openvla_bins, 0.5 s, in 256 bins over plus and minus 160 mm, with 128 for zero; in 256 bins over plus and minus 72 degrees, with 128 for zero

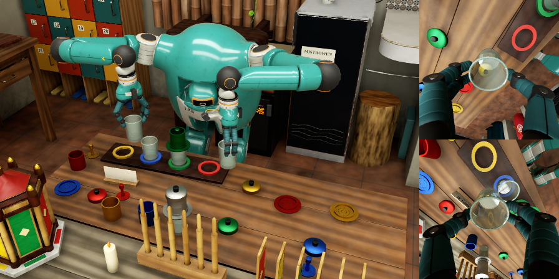R -265 -66 1522, 2 85 53, 82 -32 48, 53, tips 0 -35 145, 12 35 146, -12 34 146. L 59 20 1413, 1 85 53, -14 -53 84, 52, tips 0 35 145, 12 -35 147, -12 -34 146. Base. Camera 1723, -2 -84 -54

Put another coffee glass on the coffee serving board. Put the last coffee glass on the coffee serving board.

87 146 192 128 136 133 77 128 128 128 128 128 128 128 128 128 94 125 203 128 128 128 77 128 128 128 128 128 128 128 128 128 128 128 128
